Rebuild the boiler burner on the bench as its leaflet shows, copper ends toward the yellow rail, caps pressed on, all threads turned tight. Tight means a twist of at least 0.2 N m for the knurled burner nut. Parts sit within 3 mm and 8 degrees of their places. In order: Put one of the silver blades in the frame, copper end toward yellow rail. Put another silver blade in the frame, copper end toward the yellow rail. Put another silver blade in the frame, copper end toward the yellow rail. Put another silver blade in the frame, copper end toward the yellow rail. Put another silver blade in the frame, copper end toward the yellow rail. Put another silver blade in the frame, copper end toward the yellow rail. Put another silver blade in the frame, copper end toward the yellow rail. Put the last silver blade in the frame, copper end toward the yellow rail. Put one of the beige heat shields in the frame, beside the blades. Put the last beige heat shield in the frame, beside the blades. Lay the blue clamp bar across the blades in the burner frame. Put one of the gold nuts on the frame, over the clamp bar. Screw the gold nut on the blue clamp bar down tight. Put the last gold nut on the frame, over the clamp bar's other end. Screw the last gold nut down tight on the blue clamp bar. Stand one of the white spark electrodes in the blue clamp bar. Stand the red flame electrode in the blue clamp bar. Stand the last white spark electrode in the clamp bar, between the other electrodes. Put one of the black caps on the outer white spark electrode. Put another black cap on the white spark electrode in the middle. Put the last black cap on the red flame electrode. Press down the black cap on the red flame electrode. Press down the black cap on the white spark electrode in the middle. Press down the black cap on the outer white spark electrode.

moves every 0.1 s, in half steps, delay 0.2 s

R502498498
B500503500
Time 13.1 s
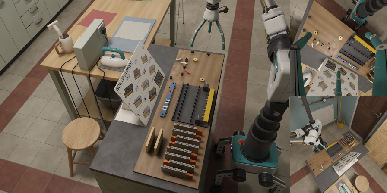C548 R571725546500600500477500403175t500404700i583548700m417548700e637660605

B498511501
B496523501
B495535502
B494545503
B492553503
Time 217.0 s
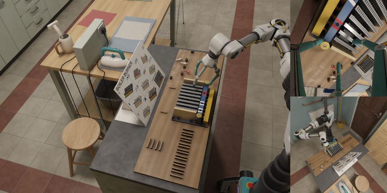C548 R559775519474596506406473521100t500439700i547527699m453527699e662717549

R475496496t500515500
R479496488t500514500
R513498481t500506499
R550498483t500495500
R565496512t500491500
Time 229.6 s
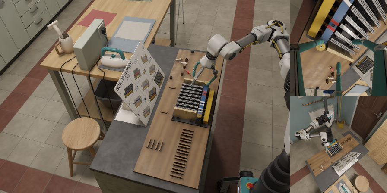C548 R555776518474596506406473521093t500450699i547527699m453527699e658718549

R560496495t500494500
R564496529t500492500
R534496555t500493500
R493498564
R469498544
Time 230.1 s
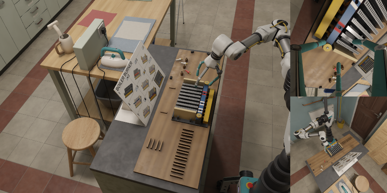C548 R563776521473596507406472521095t500447699i547527699m453527699e668717548

R468498512
R483496487
R500496478
R508496476
R509496472
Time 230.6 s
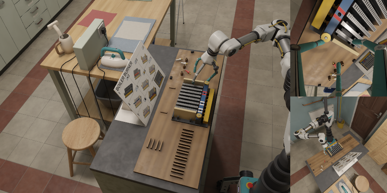C548 R559776526473596507406473521096t500446699i547527699m453527699e665718549

R506496468
R500498469
R495498472
R490498477t500507500
R486498480t500508501
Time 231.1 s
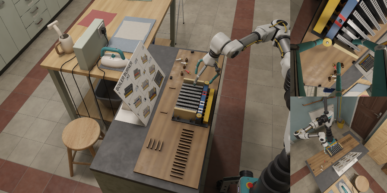C548 R560776522474596507406473520099t500440699i547527699m453527699e664718549

R483498487t500510501
R480498493t500511501
R480496500t500512500
R477496498t500514500
R474498491t500515500
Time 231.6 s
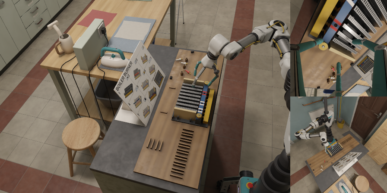C548 R557776519474596506406473521100t500440700i547527699m453527699e660718549

R493498485t500514500
R533498478t500502500
R560496495t500493500
R564496529t500491500
R534496555
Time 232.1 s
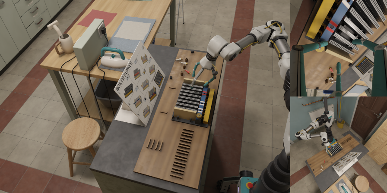C548 R559776517473596506406472521091t500452700i547527699m453527699e661718549

R493498564
R469498544
R468498512
R483496487
R500496476
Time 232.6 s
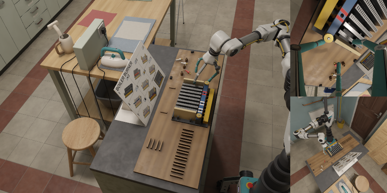C548 R559776527473596506406473521095t500446700i547527699m453527699e666717549

R508496476
R509496472
R507496470
R500496469
R495498472t500505500
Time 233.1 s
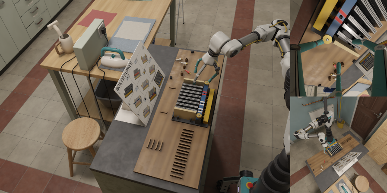C548 R560776524474596507406473520098t500443700i547527699m453527699e665718549

R489498476
R486498480t500508500
R481498487t500510500
R480498493t500511500
R480498500t500512500
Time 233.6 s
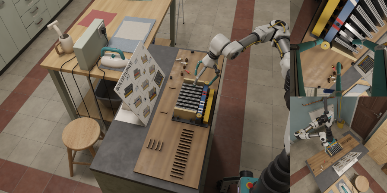C548 R559776519474596506406473521100t500440699i547527699m453527699e661718549

R477496498t500513500
R474496491t500514500
R493498485t500513499
R533498478t500504500
R560496495t500494500
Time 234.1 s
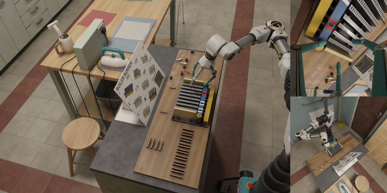C548 R554776518474596506406473521091t500452699i547527699m453527699e658719549

R564496529t500492500
R536498554t500493500
R493498564
R471498552
hold
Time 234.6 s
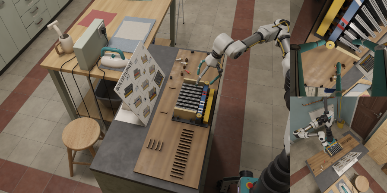C548 R563776524473596506406472521095t500446699i547527699m453527699e668717548

R490496510
hold
hold
hold
R497498484
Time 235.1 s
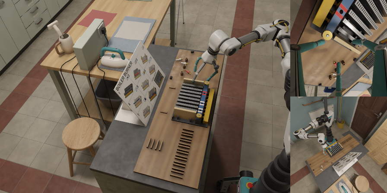C548 R559776528473596506406473521095t500446699i547527699m453527699e666717549

R495498474
R499498472
R506498477
R509498474
R507496472
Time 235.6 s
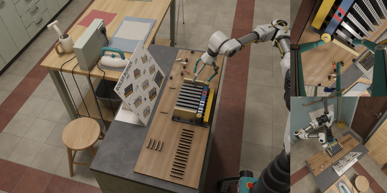C548 R559776526473596507406473521095t500446699i547527699m453527699e665718549

R502496469
R497498472
R491498473t500505501
R488498478t500507501
R482498481t500509501
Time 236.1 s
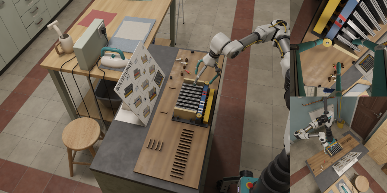C548 R560776522474596507406473520100t500440699i547527699m453527699e664718549

R480498491t500510500
R479496498t500511500
R478496500t500513500
R472496493t500516500
R474496482t500519500
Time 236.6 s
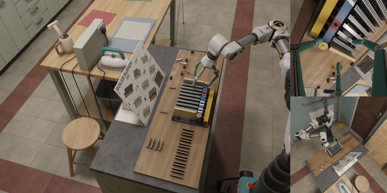C548 R558776519474596506406474521102t500436699i547527699m453527699e659719549

R504496479t500522500
R543498480t500509500
R552496486t500494500
Rt500490500
Rt500491500
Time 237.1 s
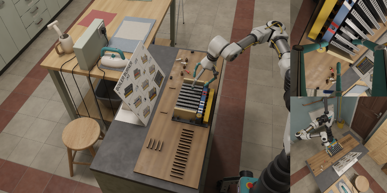C548 R559776516473596506406473521088t500457699i547527699m453527699e659719549

Rt500496500
Rt500498500
hold
R505494503
R513488514
